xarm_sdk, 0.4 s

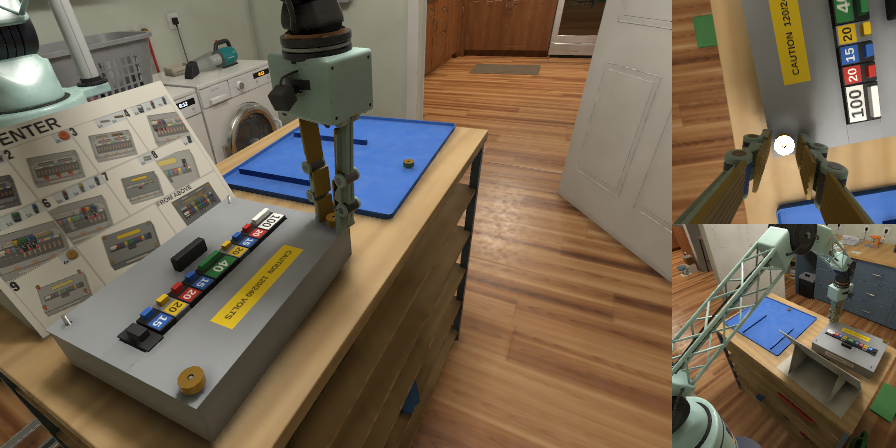R 1004 -38 982, 0 0 -100, -96 26 0, 35. Base. Camera 1305 -487 1312, -46 69 -55, 86 51 -9
arm.set_servo_cartesian([1003.7, -37.7, 981.9, 179.8, 0.1, -105.2])
arm.set_gripper_position(170)
base.move(0.0, 0.0, 0.0)

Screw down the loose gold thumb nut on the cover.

arm.set_servo_cartesian([1003.7, -37.7, 982.5, 179.8, 0.1, -67.2])
